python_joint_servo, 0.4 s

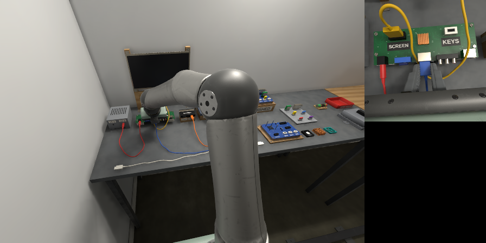R joints -2 23 23 101 -35 34 46, 620 171 51, 49 1 -87, 1 -100 0, 19. Torso joints 319. Base. Head -10 40. Camera 16 135 540, 75 -13 -64, -17 -99 0
arm.servo_j([-0.030, 0.406, 0.401, 1.761, -0.608, 0.590, 0.798])
arm.gripper.move(0.019)
torso.move(0.319)
base.move(0.000, 0.000, 0.000)
head.move(-0.173, 0.699)

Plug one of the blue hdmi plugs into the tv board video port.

arm.gripper.move(0.030)
